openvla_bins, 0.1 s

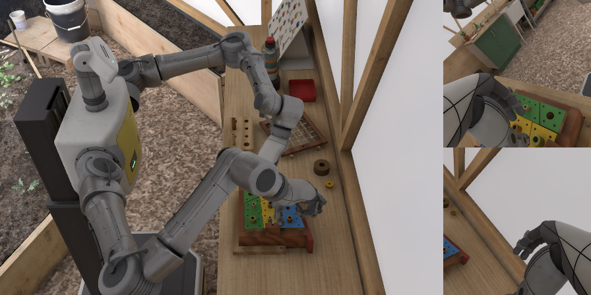R 179 163 1159, 7 72 69, 94 -27 19, 66, tips 12 10 134, 25 92 135, 7 92 135, -11 43 71. L 138 95 1504, 7 75 66, 56 -58 59, 28, tips 15 -28 134, 26 -72 136, 7 -73 135, -11 -44 70. Base. Camera 1268, -7 -72 -69

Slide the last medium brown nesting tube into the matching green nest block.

128 128 128 128 128 128 162 128 128 128 128 128 128 128 128 128 128 128 128 123 113 143 129 126 126 67 128 128 128 128 128 128 128 128 128 128 128 129 128 128 128
